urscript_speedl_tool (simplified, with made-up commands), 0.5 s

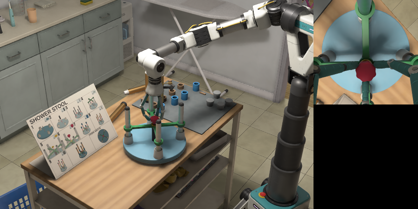R -7 1219 1791, 0 100 0, -39 0 -92, 38, tips 0 -24 198, 22 12 198, -23 13 199. Base. Camera 1383, 0 54 84, 100 0 0

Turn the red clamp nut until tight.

speedl(in_tool([0.000, 0.000, 0.000, 0.00, 0.00, 0.00]), a=5)
rq_move(188)
set_thumb([0.000, -0.010, 0.000])
set_index([0.009, 0.004, 0.001])
set_middle([-0.008, 0.004, 0.000])
set_base([0.000, 0.000, 0.000])
